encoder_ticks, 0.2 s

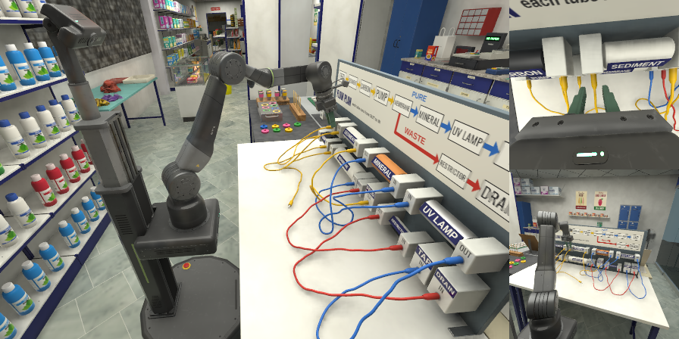R joints -27 39 52 -9 72 28, 689 211 254, 32 0 -95, 1 -100 1, 30. Torso joints 387. Base. Camera 305 -789 635, 4 86 -51, 100 -7 -5
1740,2490,2643,1945,2867,2366,30,387,0,0,2048

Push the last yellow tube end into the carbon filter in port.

1734,2465,2691,1934,2851,2404,30,387,0,0,2048
